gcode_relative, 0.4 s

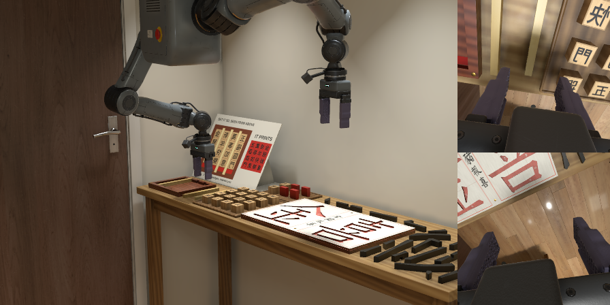R 325 -399 382, 0 0 -100, 0 -100 0, 94. L 186 302 97, -1 -1 -100, 25 -97 0, 58. Base. Camera -797 -2146 692, 40 90 -19, 91 -41 -2

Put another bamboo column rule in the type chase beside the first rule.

T2 G91 G1 X53.9 Y13.7 Z-36.1 A0.3 B-0.1 C0.0 S21.8
